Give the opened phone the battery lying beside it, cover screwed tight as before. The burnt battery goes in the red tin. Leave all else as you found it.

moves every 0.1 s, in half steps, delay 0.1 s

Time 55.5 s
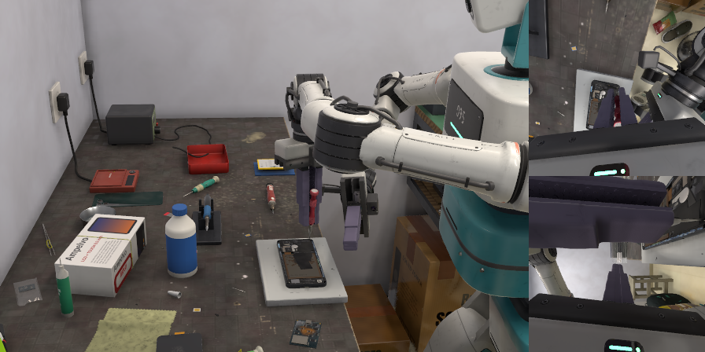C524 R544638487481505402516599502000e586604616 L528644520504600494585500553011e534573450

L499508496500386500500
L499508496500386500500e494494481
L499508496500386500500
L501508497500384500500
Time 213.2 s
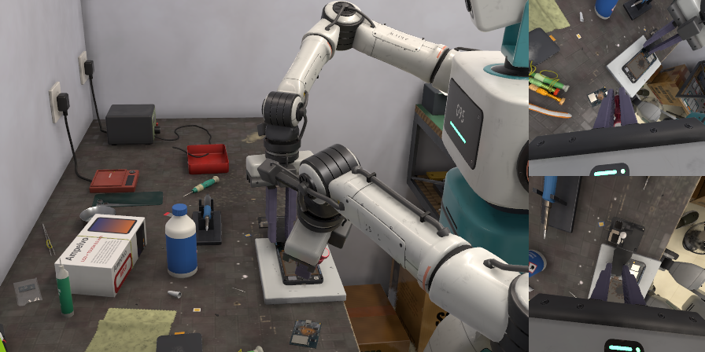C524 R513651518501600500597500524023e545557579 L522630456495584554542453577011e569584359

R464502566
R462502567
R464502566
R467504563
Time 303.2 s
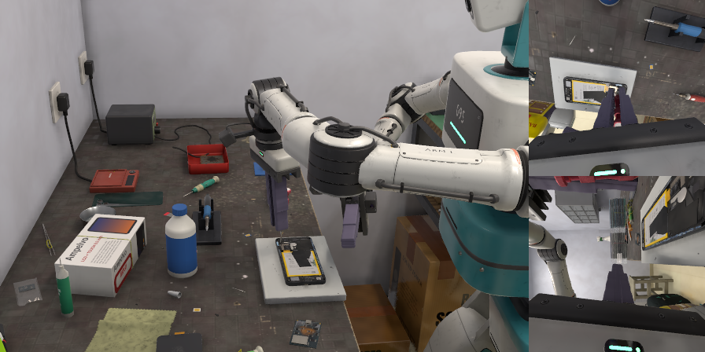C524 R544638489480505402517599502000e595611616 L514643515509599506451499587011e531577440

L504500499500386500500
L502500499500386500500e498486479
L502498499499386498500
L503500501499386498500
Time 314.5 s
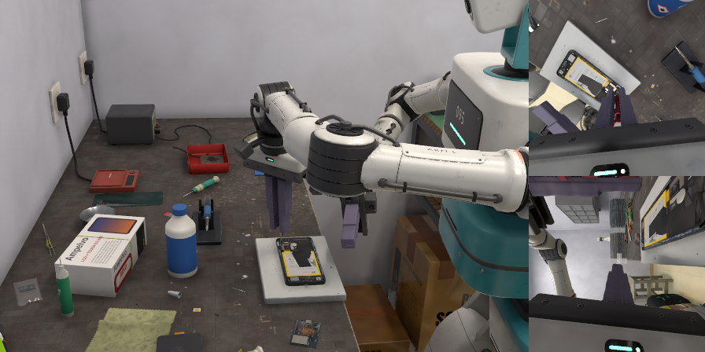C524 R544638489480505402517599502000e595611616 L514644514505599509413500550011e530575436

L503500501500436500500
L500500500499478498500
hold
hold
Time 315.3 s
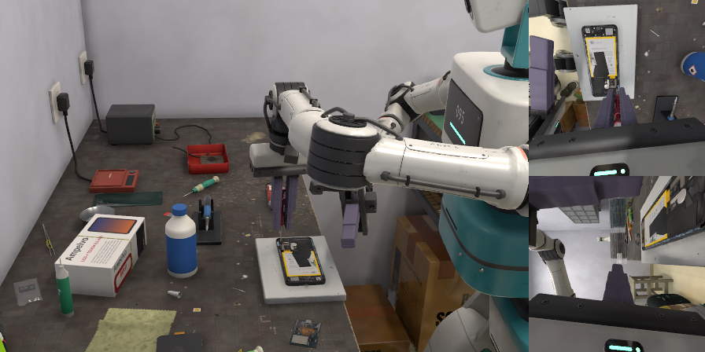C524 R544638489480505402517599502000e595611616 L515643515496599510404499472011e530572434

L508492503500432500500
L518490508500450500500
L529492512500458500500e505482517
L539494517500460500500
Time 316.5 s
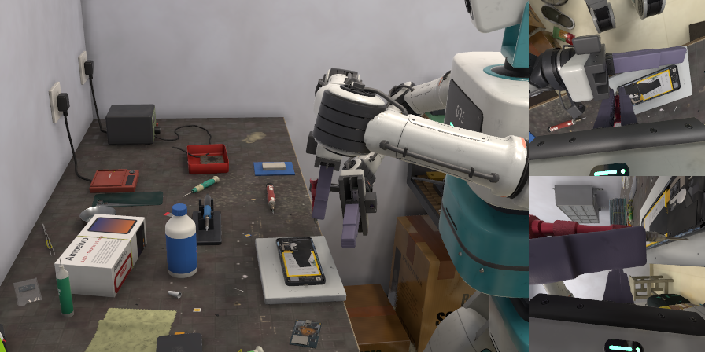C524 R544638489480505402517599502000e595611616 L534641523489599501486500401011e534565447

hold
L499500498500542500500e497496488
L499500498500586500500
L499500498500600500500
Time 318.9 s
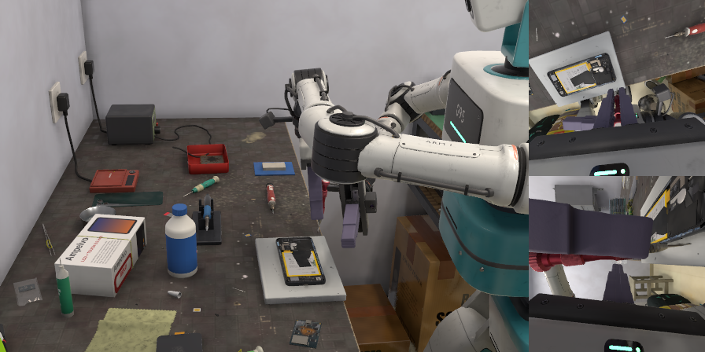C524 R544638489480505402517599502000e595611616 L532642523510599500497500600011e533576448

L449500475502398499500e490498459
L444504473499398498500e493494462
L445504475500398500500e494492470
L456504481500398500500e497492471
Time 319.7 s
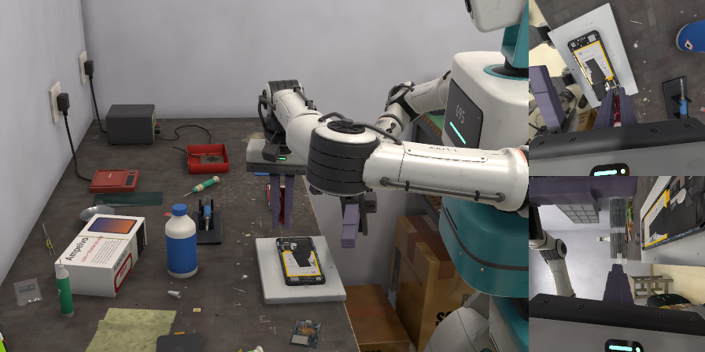C524 R544638489480505402517599502000e595611616 L514642514501599511401500510011e530574434

hold
hold
L500500500500500500500
L500500500500492500500
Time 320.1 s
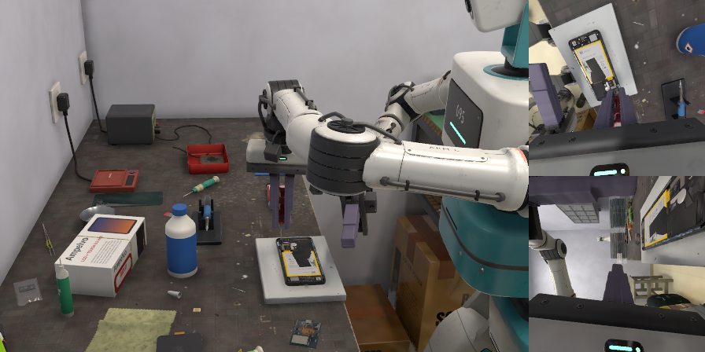C524 R544638489480505402517599502000e595611616 L514642514501599511400500509011e530574434

L501500502500456500500
L503498501500418500500
L503498501500402500500e502480506
L503500501500398500500
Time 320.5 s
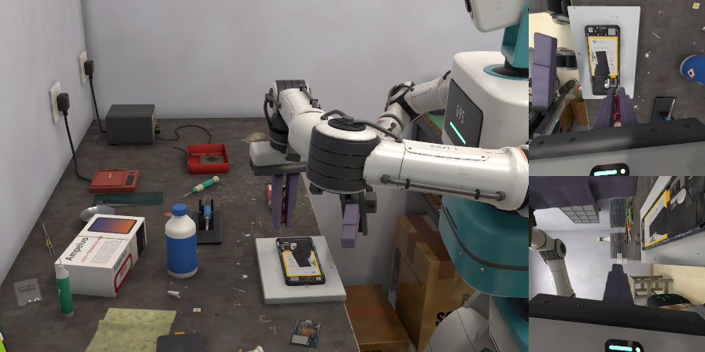C524 R544638489480505402517599502000e595611616 L515642514496599510406500467011e530573433

L501500502500398500500
L501500502500400500500
L501500502500398500500e506484526
L501500502500398500500
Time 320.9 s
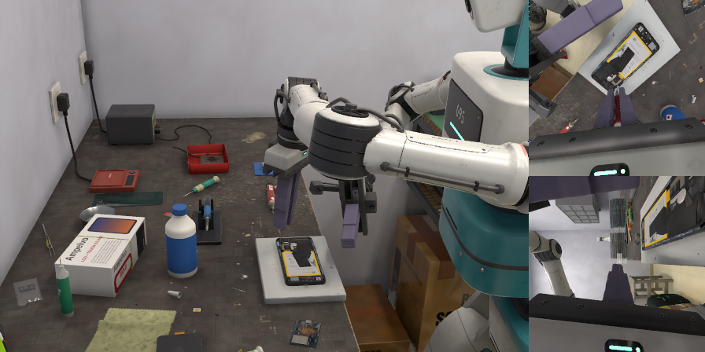C524 R544638489480505402517599502000e595611616 L515642515490599505456500410011e531570437

L501500504500398500500
L501500502500398500500e508492529
L498500501501398502500
L499498503501398502500
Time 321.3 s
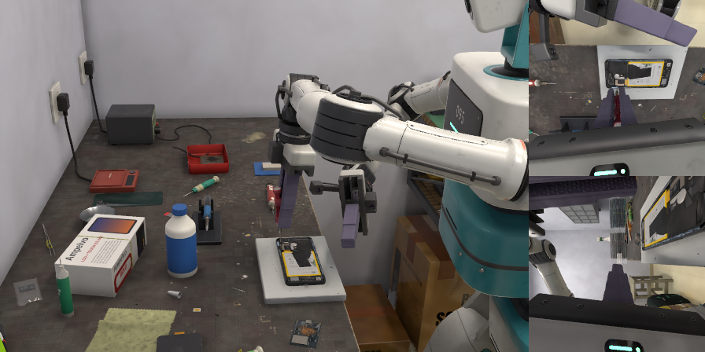C524 R544638489480505402517599502000e595611616 L515642515490599496533500406011e533567443

L499500503500398500500e509496527
L496500501500400500500
L496500501501400502500
L498500501501406502500
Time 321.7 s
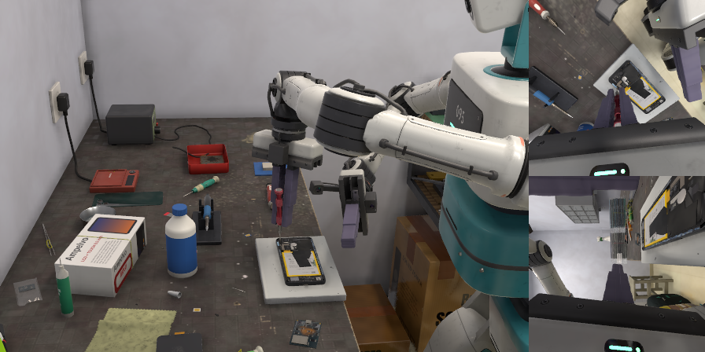C524 R544638489480505402517599502000e595611616 L514642516495599490590500456011e534567449

L500500500501442502500
L500500500500480500500
hold
hold
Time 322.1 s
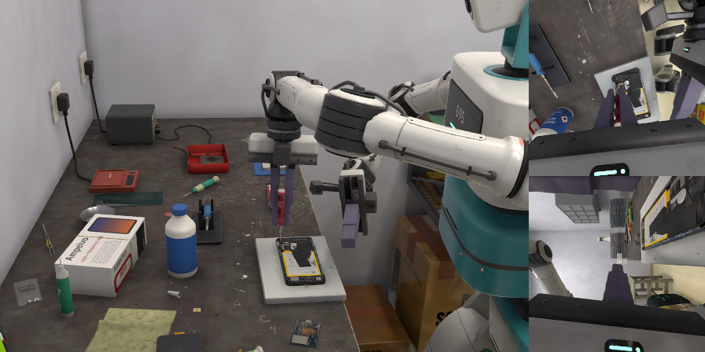C524 R544638489480505402517599502000e595611616 L514642516499599489600500491011e535568451

hold
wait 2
L500504500
L500510500e501498502
L500512500
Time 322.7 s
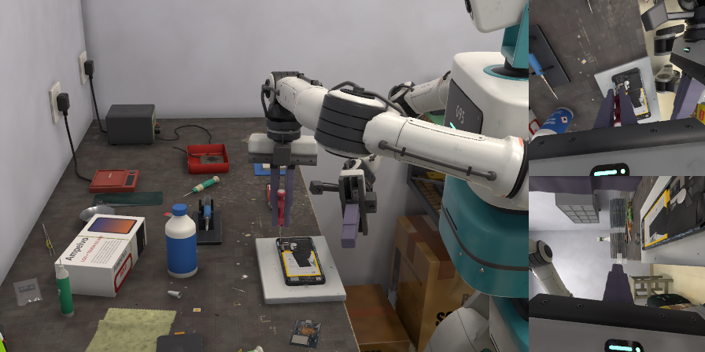C524 R544638489480505402517599502000e595611616 L514643516499599489600500491011e535568451

L501508502
L501506502
hold
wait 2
L502504499502548499500
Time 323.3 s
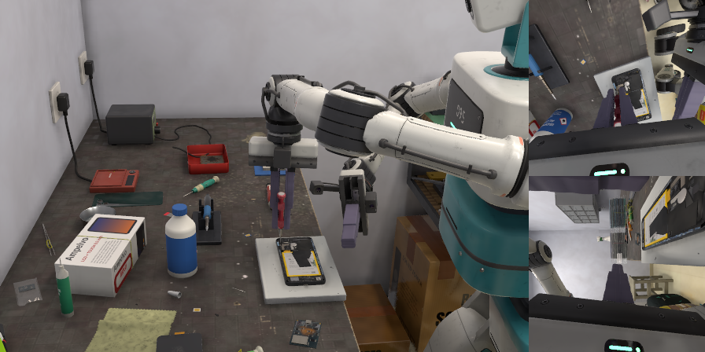C524 R544638489480505402517599502000e595611616 L514644516499599488600500491011e535568452

L502504499502596499500
L504504499500612500500e494496479
L504504499499614498500
L501504497499616498500
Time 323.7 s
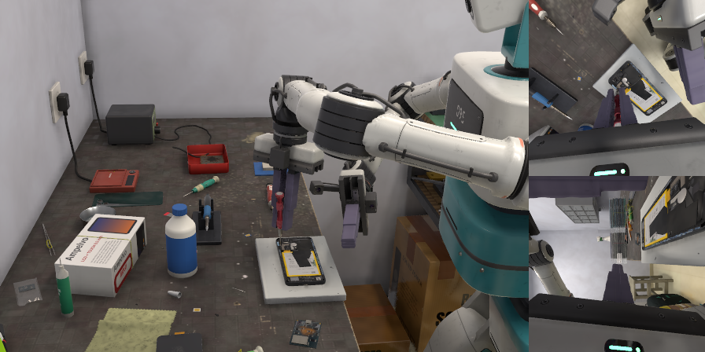C524 R544638489480505402517599502000e595611616 L515644516492599491579501438011e534567448

L501504497499616498500e491506467
L501504497499614498500
L499504498499614498500e492508471
L499504496499614498500
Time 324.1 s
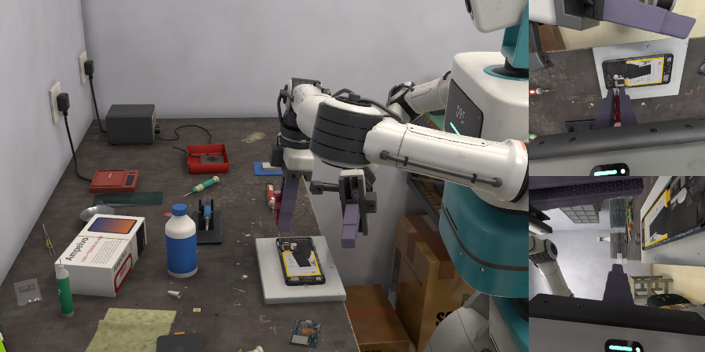C524 R544638489480505402517599502000e595611616 L515644515488599500503500400011e532568441

L499506496500614500500
L499506496500614500500e495514476
L497504499497614499500
L497504499497614499500
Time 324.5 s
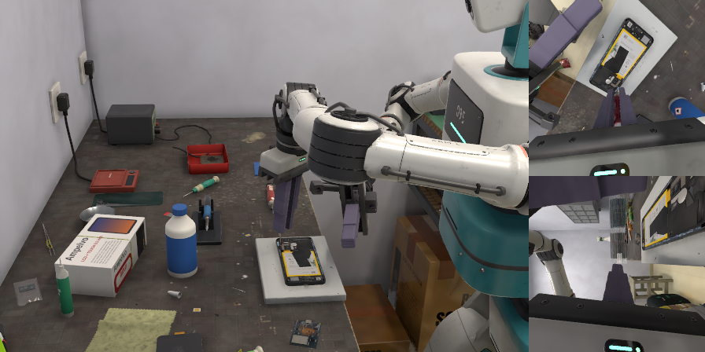C524 R544638489480505402517599502000e595611616 L515644515492599509425500434011e531571435

L497506499500616500500
L496506500502616499500e499514503
L496506500500614500500
L496504500500614500500
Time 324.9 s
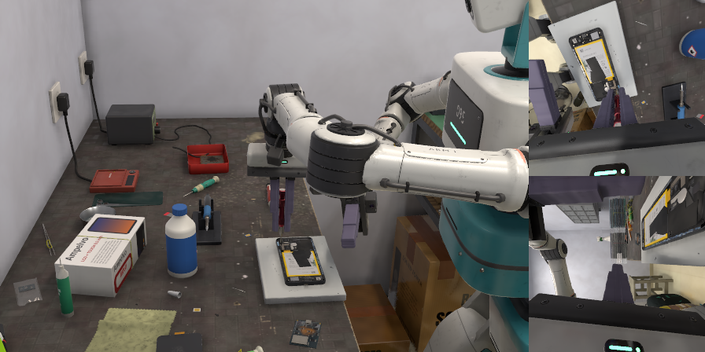C524 R544638489480505402517599502000e595611616 L514644515502599511401500516011e530574434

L498504501500614500500
L498506501501614502500e503506533
L499504503501616502500
L499504503500614500500
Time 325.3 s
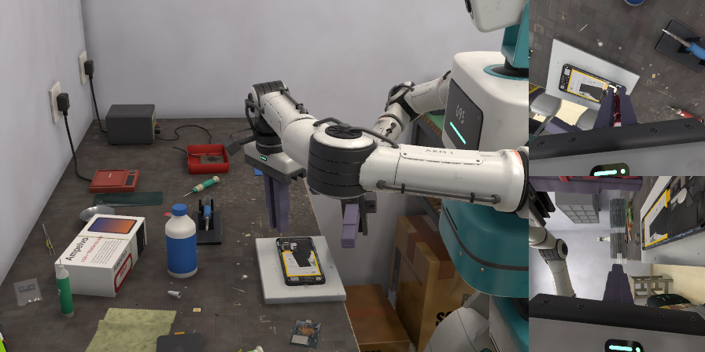C524 R544638489480505402517599502000e595610616 L514644515510599506448500586011e531577439

L499504503500614500500
L501504502500614500500e508498536
L501504502500614500500
L503504501500616500500
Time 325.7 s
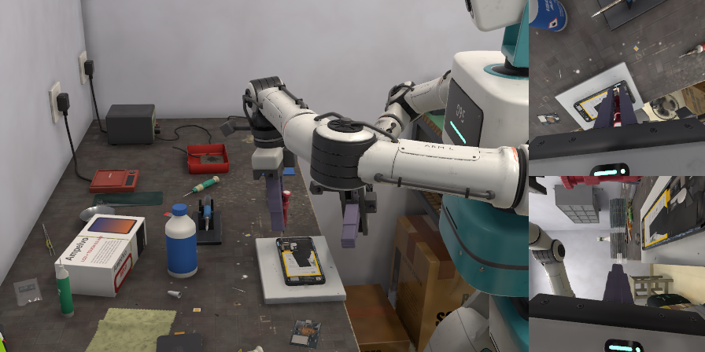C524 R544638489480505402517599502000e595610616 L514644516511599496533500595011e533577448

L503504501500608500500e505494513
L502504499500566500500
hold
hold
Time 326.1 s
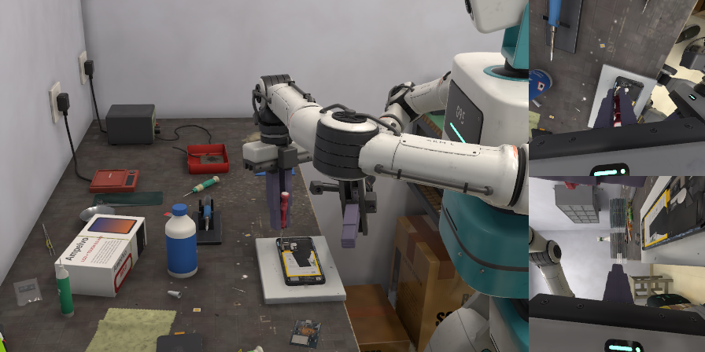C524 R544638489480505402517599502000e595611616 L514644516505599490587501550011e534576451

hold
L499498498
L499492498500494500500
L497492499500452500500
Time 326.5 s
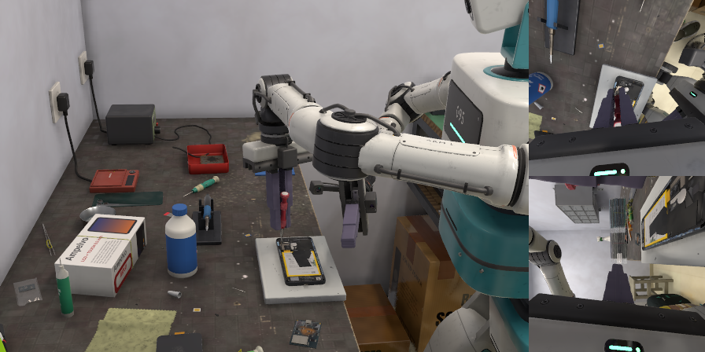C524 R544638489480505402517599502000e595611616 L514644516505599490587500549011e534576451

L497496499500408500500
L499500498500390500500e494500481
L499500498500388500500
L499500498500388500500
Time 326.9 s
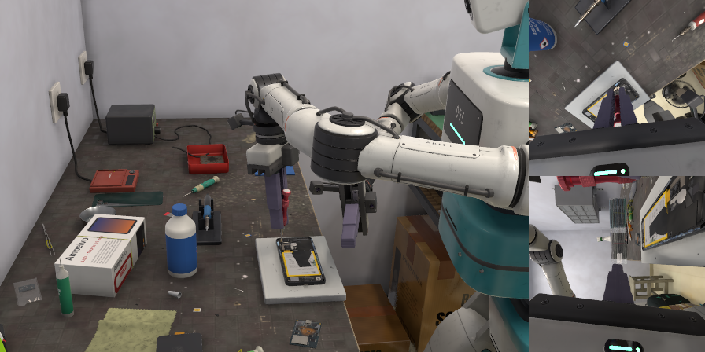C524 R544638489480505402517599502000e595611616 L514643515510599496536500593011e533576448

L499500498500386500500e492502464
L501500497500386500500
L501502497500388500500e494492468
L501502497500388500500
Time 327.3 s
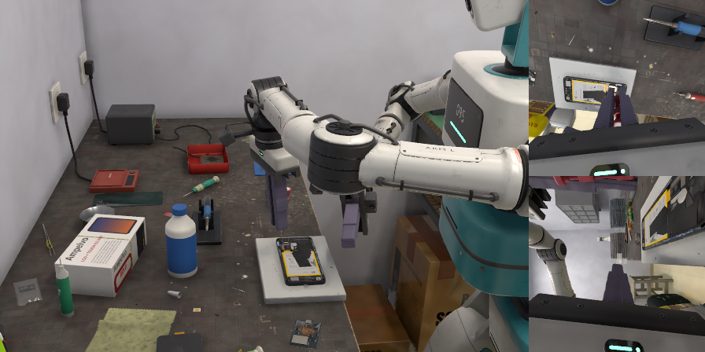C524 R544638489480505402517599502000e595610616 L514643515509599506452500588011e531577441

L502498499500386500500
L502498499500386500500e498488479
L502500499499386498500
L504500500499386498500e501480493
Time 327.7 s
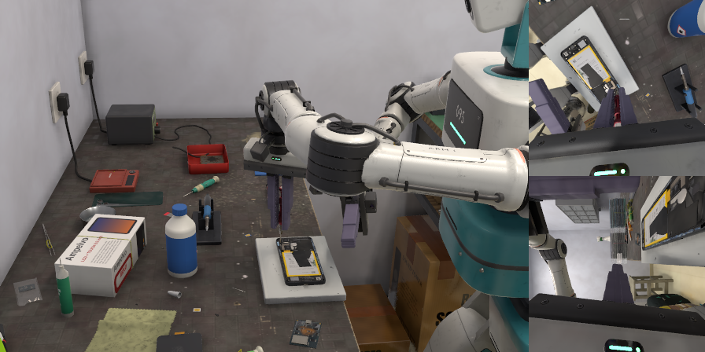C524 R544638489480505402517599502000e595611616 L514643515502599511402499520011e530574435

L502500499500386500500
L503500501500386500500
L503500501500386500500e504482516
L501500502500386500500
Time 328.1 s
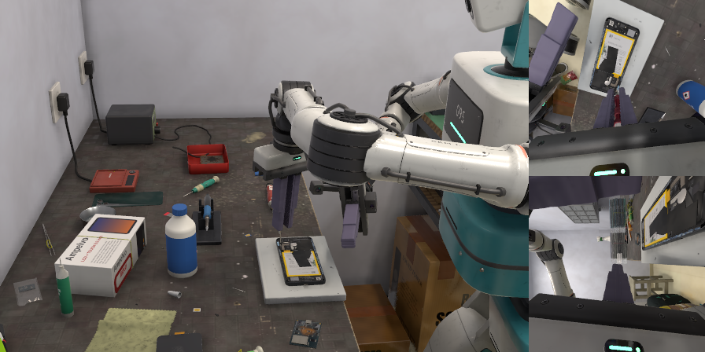C524 R544638489480505402517599502000e595611616 L515643515493599508422500437011e531571434

L501500504500386500500e507484527
L501500502500386500500
L501498502500386500500
L499500503500388500500e509492533
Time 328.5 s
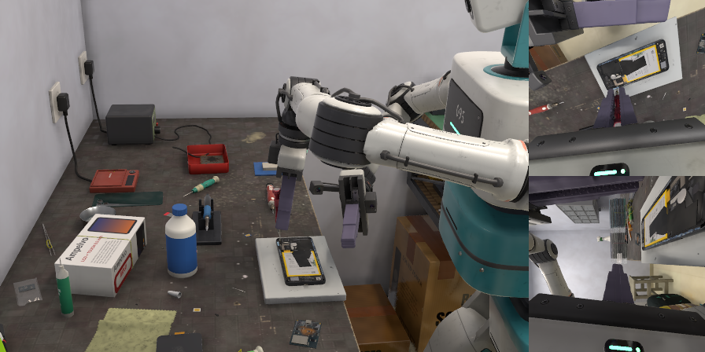C524 R544638489480505402517599502000e595611616 L515643515489599500498500400011e532567441

L499500503501388502500
L499498503501386502500
L499500503501386502500e509498527
L498502501500386500500
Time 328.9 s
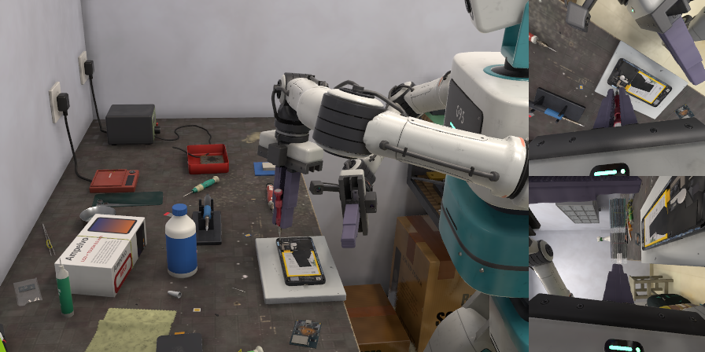C524 R544638489480505402517599502000e595611616 L515643516493599491576500435011e534567448

L498500501500396500500e507498517
L498502501501436502500
L498504501501478502500
L500508500
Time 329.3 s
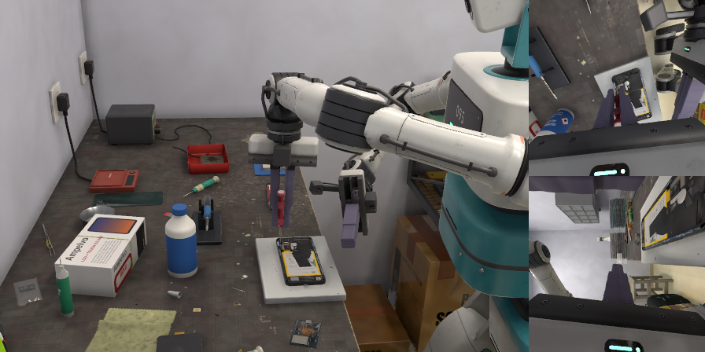C524 R544638489480505402517599502000e595611616 L514643516499599489600500491011e535566452

L500508500
L500506500
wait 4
L502498499
L502494499
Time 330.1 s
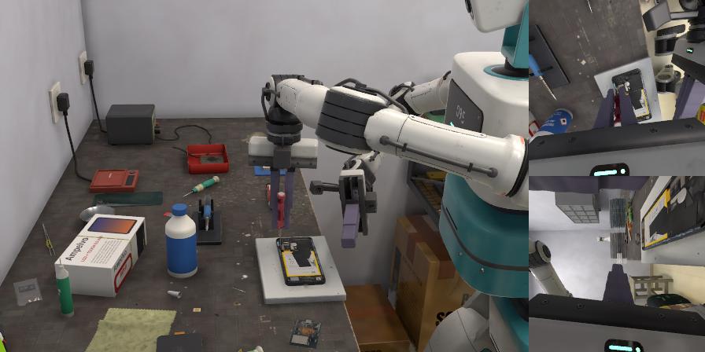C524 R544638489480505402517599502000e595611616 L514644516499599489600500491011e535567452

L500492500
hold
L500500500
L500504500
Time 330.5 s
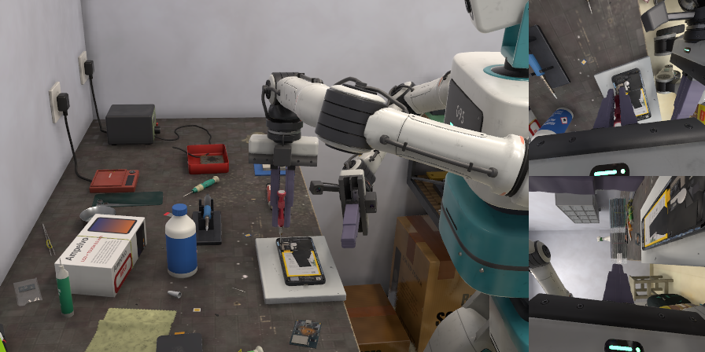C524 R544638489480505402517599502000e595611616 L514643516499599489600500491011e535566452

L500508500
L500510500
hold
hold
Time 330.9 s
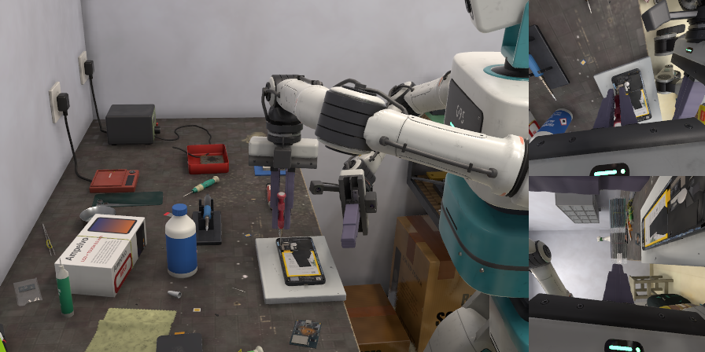C524 R544638489480505402516599502000e595611616 L514644516499599489600500491011e535567452

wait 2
L502504499500548500500
L502504499500596500500
L502504499499612498500e494498481
L502504499499614498500
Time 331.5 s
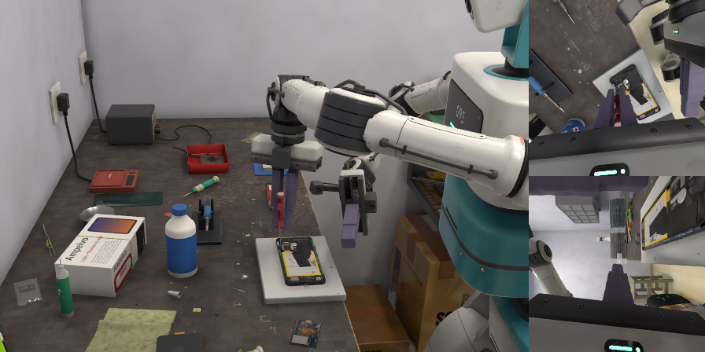C524 R544638489480505402517599502000e595611616 L515644516494599490590501456011e534567450

L501504497499616498500
L501506497501616497500e490504465
L499504498499614498500
L499504498500614500500
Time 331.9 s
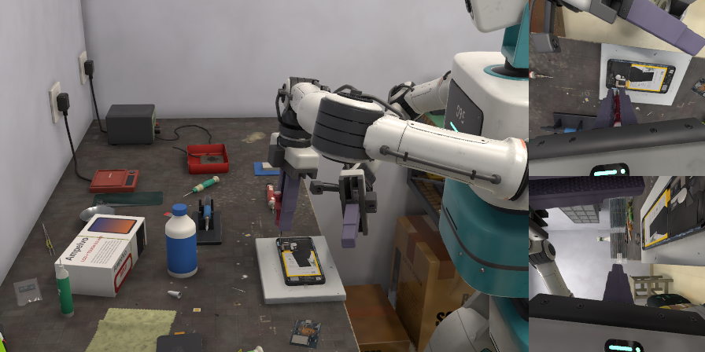C524 R544638489480505402517599502000e595611616 L515644515489599497524500403011e533567443

L499506498500614500500e493510466
L499506496500616500500
L497506497499616498500
L497506499499614498500
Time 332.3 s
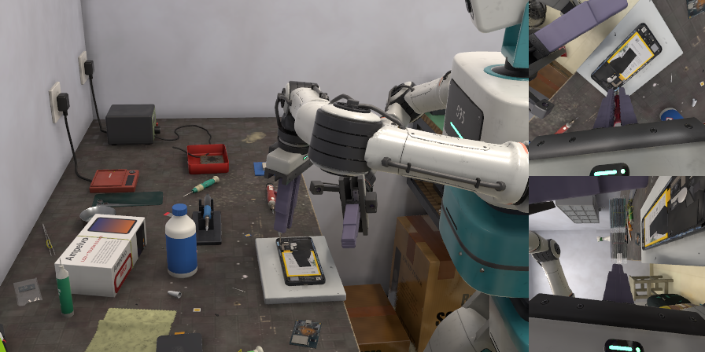C524 R544638489480505402517599502000e595611616 L515644515491599507441500419011e531569436

L497506499500614500500e497514488
L497506499501616502500
L496506500500614500500
L496506500500614500500
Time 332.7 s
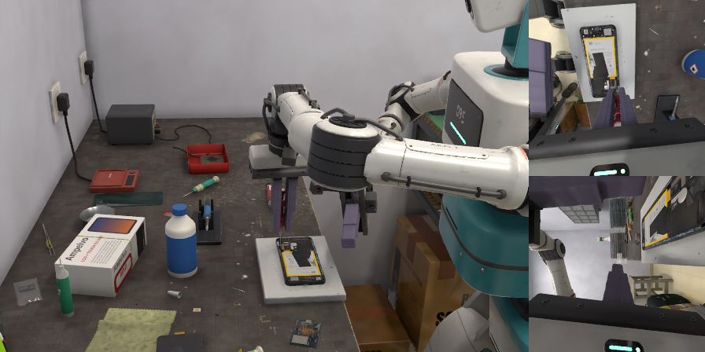C524 R544638489480505402516599502000e595611616 L515644515499599511400500494011e530573433

L496506501500616500500e502512521
L498506501498616501500
L499506503499614503500
L499504503501614502500
